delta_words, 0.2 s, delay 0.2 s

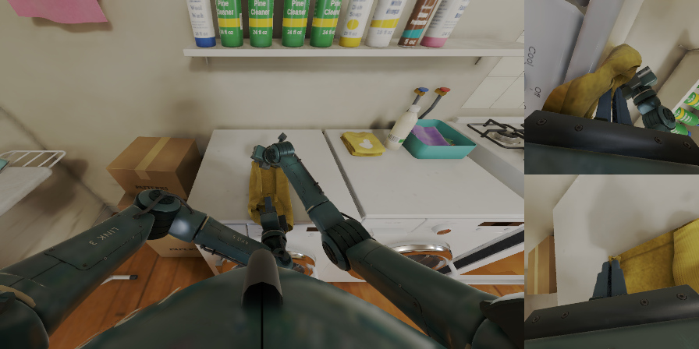R -16 478 563, -38 69 62, 88 48 0, 3. L 21 480 351, -7 13 99, -22 -97 11, 5. Base. Head 0 45. Camera 1359, 0 71 71, 100 0 0

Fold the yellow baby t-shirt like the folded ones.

R right 4 down 1 away 1 tipleft 4 close 3 L open 2 B500500500
